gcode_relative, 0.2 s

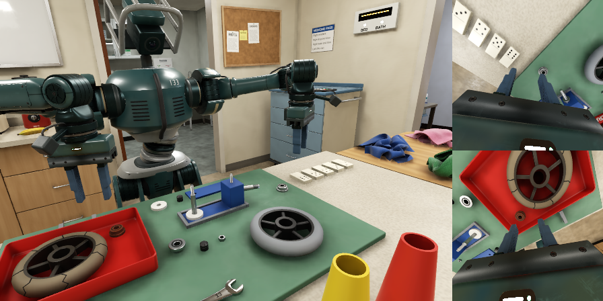R 426 -236 124, 0 0 -100, -35 -93 0, 42. L 467 304 132, 0 0 -100, 48 -88 0, 46. Base. Camera 970 -215 360, -83 46 -31, 49 87 -5

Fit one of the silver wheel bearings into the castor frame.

T1 G91 G1 X0.1 Y-15.0 Z20.4 A-0.3 B0.3 C3.8 S41.9
T2 G91 G1 X2.0 Y-35.1 Z-29.6 A-0.3 B-0.1 C5.9 S46.3
